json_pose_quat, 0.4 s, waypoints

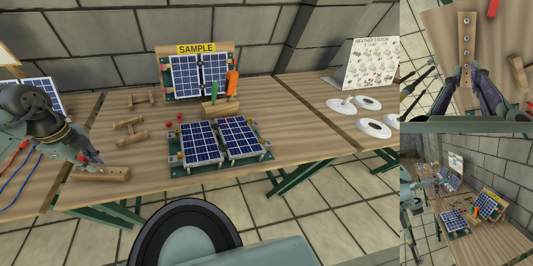R 514 289 941, 0 0 -100, 97 -23 0, 20. Base. Head -11 49. Camera 233 -15 1341, 65 -13 -75, -20 -98 0
{"arm": {"position": [0.514, 0.289, 0.941], "rotation": [0.001, -0.784, -0.621, 0.002], "gripper": 0.020}, "base": [0.000, 0.000, 0.000], "head": [-0.199, 0.849]}

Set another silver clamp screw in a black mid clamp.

{"arm": {"position": [0.514, 0.288, 0.911], "rotation": [0.001, -0.784, -0.621, -0.001], "gripper": 0.008}}
